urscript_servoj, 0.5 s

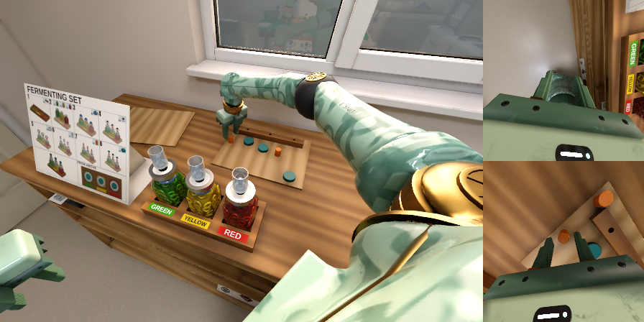R joints 93 39 -104 46 119 -77 28, 649 -418 53, 17 0 -99, 0 -100 0, 40. L joints 125 39 -115 130 114 -85 118, 403 149 168, 17 2 -98, 9 -100 0, 40. Torso joints 301. Base. Head -40 45. Camera 144 -52 519, 54 -45 -71, -64 -77 0
servoj([1.6302, 0.6891, -1.8069, 0.8081, 2.0810, -1.3438, 0.4937]) # right
rq_move(161) # right
servoj([2.1742, 0.6758, -2.0129, 2.2673, 1.9970, -1.4788, 2.0615]) # left
rq_move(162) # left
set_torso([0.301])
set_base([0.000, 0.000, 0.0000])
set_head([-0.6974, 0.7868])

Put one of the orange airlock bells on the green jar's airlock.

servoj([1.6109, 0.6745, -1.8000, 0.7793, 2.0773, -1.3305, 0.4754]) # right
rq_move(210) # right
